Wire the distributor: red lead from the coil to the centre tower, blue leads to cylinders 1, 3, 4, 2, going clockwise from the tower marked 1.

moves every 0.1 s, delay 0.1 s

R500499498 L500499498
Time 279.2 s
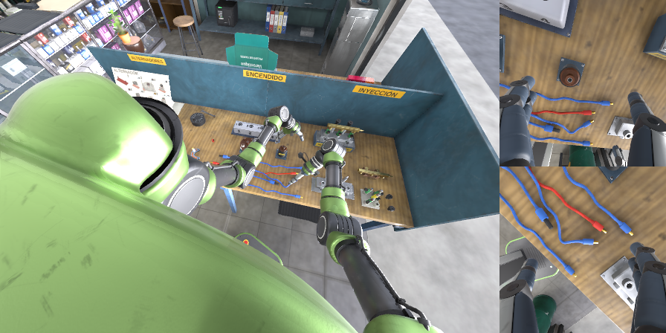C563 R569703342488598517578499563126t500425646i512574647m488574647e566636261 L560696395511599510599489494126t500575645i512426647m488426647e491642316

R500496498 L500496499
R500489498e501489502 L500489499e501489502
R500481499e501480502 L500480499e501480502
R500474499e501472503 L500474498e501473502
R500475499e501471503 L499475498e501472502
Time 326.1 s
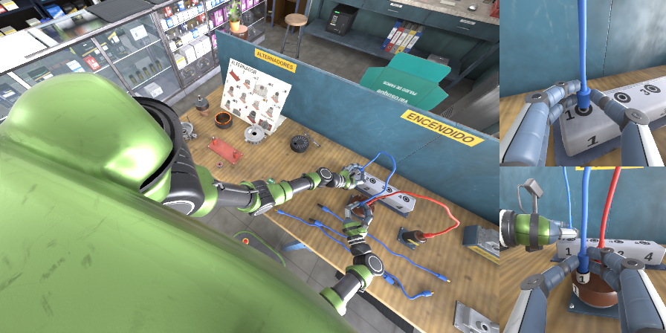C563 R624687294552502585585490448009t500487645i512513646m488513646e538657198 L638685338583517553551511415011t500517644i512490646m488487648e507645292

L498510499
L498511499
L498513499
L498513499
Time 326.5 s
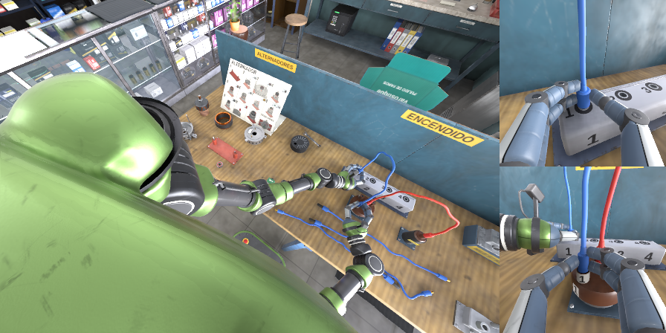C563 R624687295552502585585490448009t500487645i512513646m488513646e539657198 L638687338583516553552511415011t500517644i512490646m488487648e509644292

L498513499
L498512499
L498515499
L497517499
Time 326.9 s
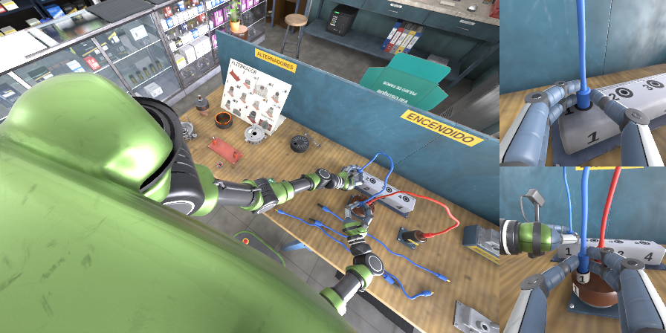C563 R625687295552502585585490448009t500487645i512514646m488513646e539657198 L639688338584516553552511415011t500516644i512490646m488487648e510643293

L497519499
R501501501 L501501501500500500500
hold
hold
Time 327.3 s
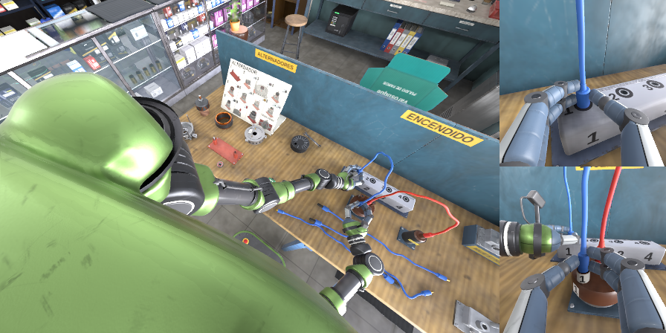C563 R625687295552502585585490448009t500488645i512514646m488513646e540657199 L639688339584514553552511415011t500516644i512489647m488487648e512643294

hold
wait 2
R500500500t500515493i500488495m500487494 L501501500t500480491i500517492
R500499500t500504498i500496499m500496499 L501500500t500487495i500509495m500512494
Rt500499500i500501500m500501500 Lt500500499i500496499m500499498
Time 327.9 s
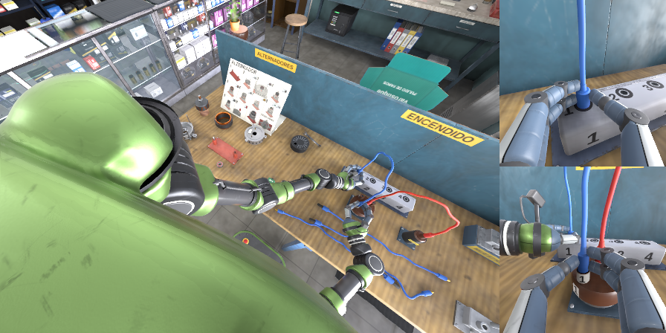C563 R625686295552503585585490448009t500487645i512514646m488513646e539657198 L639688338584515553552511415011t500516644i512489647m488487648e511643293

R500498499t500498500i500502500m500502500 L500499500t500509501i500487500m500490499
R497496495t500497500i500504500m500504500 L495496498t500510501i500486500m500489499
R494493489499500500500t500497500i500504500m500504500 L488493494t500511502i500486501m500490500
R489487480497499502500i500503500 L478487490499500500500t500505501i500494500m500495500
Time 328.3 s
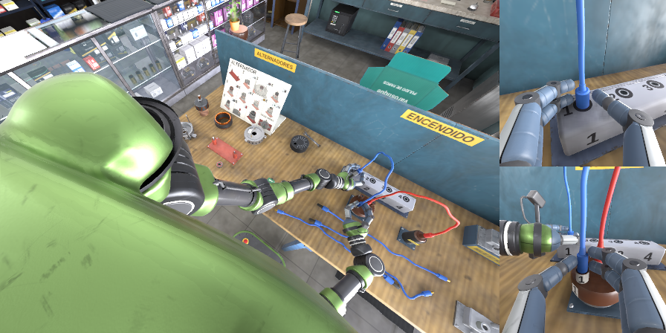C563 R624686294552503585585490449016t500483645i512516646m488516647e538657198 L638688338584515553551511415028t500523645i512478646m488478646e509643292

R485481471495497503500i500501500 L469483487499500501500t500501500i500499500m500499500
R485477462491495505500t500498500m500501500 L459480489498500502500t500499500
R486476456488493507500m500501500 L451481493497500503500
R488479454485492509500i500501500 L443486501495501505500i500501500
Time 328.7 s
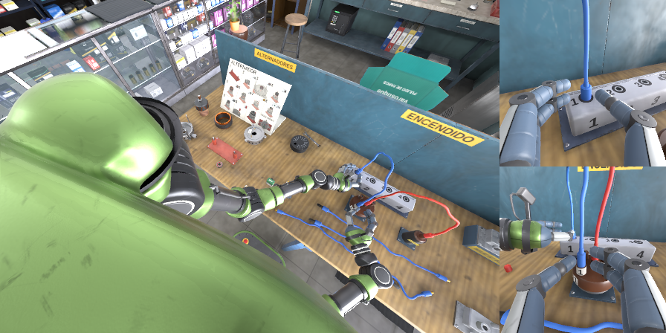C563 R620681285549510587587490452020t500482645i512518646m488518647e531655196 L629683335584517552551510415034t500526645i512475646m488475646e498650288

R489482455483491510500 L437491508494501506500
R487485465481491511500 L434495514493501507500
R483486478481490511500 L432497516493501508500
R477487497481490511500 L432499517492501509500
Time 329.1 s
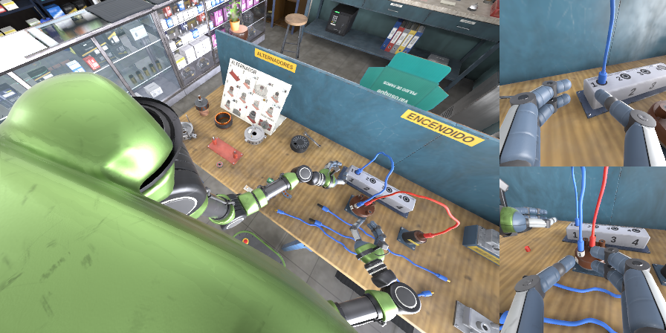C563 R616675272538531587592493463022t500481645i512519646m488519647e526654199 L609680337583526550549508413033t500526645i512476646m488475646e481655283

R472487513481490511500t500499500 L432500517492501509500
R471489524483491510500 L432500518492501509500
R473490527486493508500 L433500518492501508500
R482494520 L433500518492501508500
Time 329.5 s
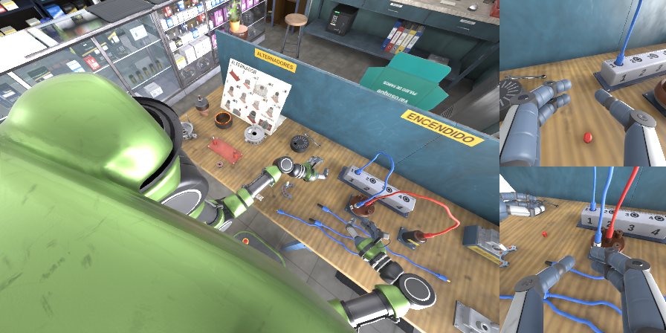C563 R607672275524552582596498473022t500480645i512519646m488519647e529655198 L588680343580539546547506412033t500526645i512476646m488475646e470657278

R490496511496498503500 L433501518492501509500
L433501518492501509500
L434500518492501509500
L441500516493501508500
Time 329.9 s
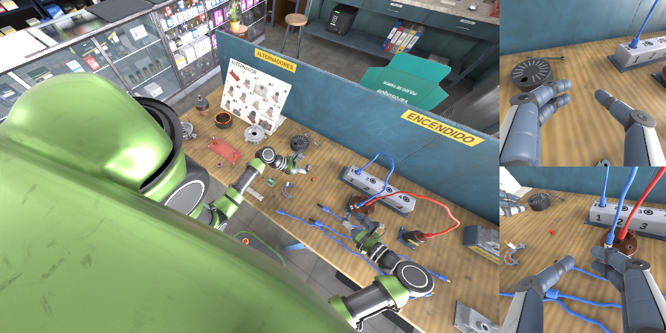C563 R604671279520557579597500476023t500480645i512519646m488519647e533656196 L566681349576550541546502411033t500526645i512476646m488475646e464658274

L451500513494501506500
L468500509496501504500
hold
hold
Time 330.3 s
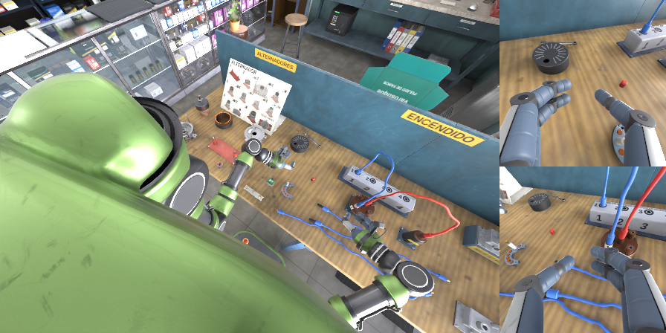C563 R604671279520557580597500476023t500480645i512519646m488519647e533656197 L552681354573558536545500410033t500526645i512476646m488475646e464658273

hold
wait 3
R500500499 L500499499
R500501499
hold
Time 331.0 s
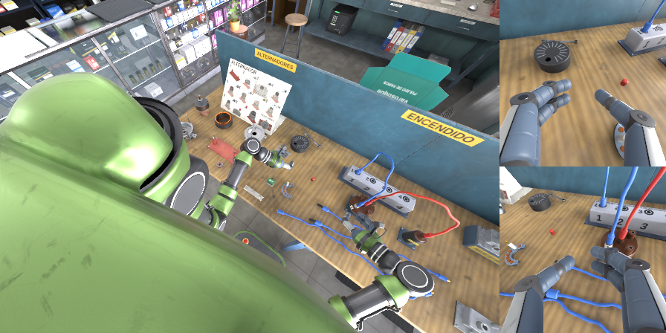C563 R604671279520557580597500476023t500480645i512519646m488519647e533656196 L551681354573558536544500410033t500526645i512476646m488475646e464658273

L500499499
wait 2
R499497499 L500498499
R499492499e501493500 L500493499e500493500
R500484499e501485500 L500485499e500485500
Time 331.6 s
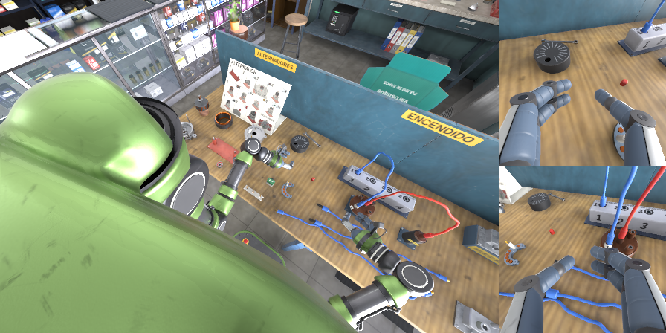C563 R604671279520557580597500476023t500480645i512519646m488519647e533656197 L551681354573558536544500410033t500526645i512476646m488475646e464658273

R500476499e501477501 L499475499e500477500
R500469499e502474501 L499468499e500473500
R499467499e502473501 L499466499e500472500
R499468499e501472501 L499468499e500472501
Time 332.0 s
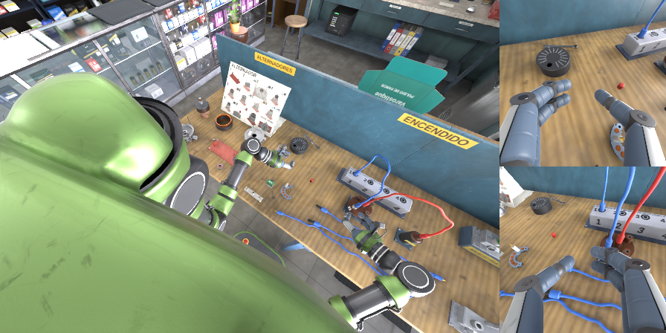C563 R604671279520557580597500476023t500480645i512519646m488519647e533656197 L551681354573558536544500410033t500526645i512476646m488475646e464658273

R499471499e501472500 L500471500e500472500
R499471499e501472500 L500471500e500472500
R499472499e501472500 L500472499e500472500
R499472499e501472500 L499472499e500472500
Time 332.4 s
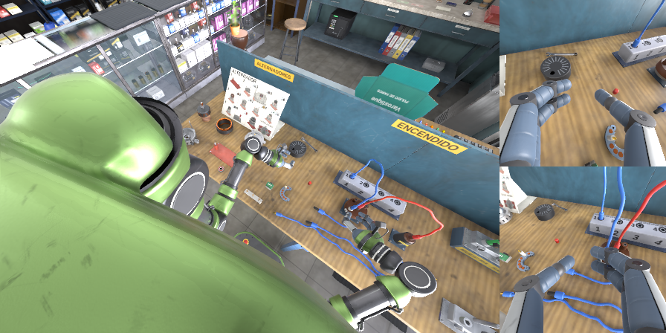C563 R604670279520557580597500476023t500480645i512519646m488519647e533656197 L551680354573558536545500410033t500526645i512476646m488475646e464658273

R499472499e501472500 L499472499e500472499
R500473499e501472500 L499473499e500472500
R500475499e500472500 L499475499e500472500
R500481499e500474500 L500481499e500474499
